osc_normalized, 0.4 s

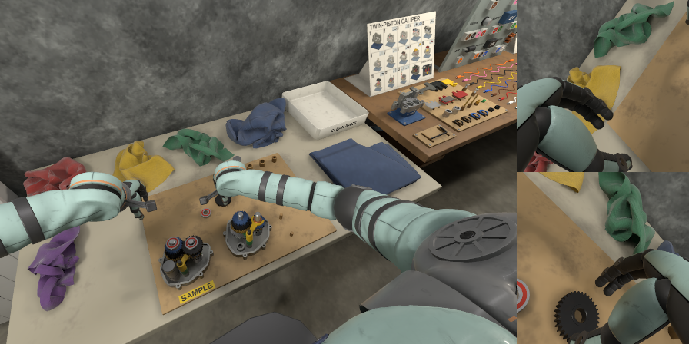R 543 -181 45, 0 0 -100, 99 -14 0, 54, tips 13 6 104, 20 72 105, 6 72 106. L 520 36 160, 0 0 -100, -96 27 0, 38, tips 12 -14 104, 20 -64 105, 5 -64 105. Base. Camera 78 -39 688, 57 -33 -75, -49 -87 1

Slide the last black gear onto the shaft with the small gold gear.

[-0.001, -0.002, -0.139, 0.000, 0.000, 0.000, 0.06, 0.001, 0.033, 0.000, 0.000, -0.038, 0.000, 0.000, -0.044, 0.000, 0.000, 0.000, 0.000, 0.000, 0.000, 0.000, 0.05, 0.000, 0.000, 0.000, 0.000, 0.000, 0.000, 0.000, 0.000, 0.000, 0.000, 0.000, 0.000]
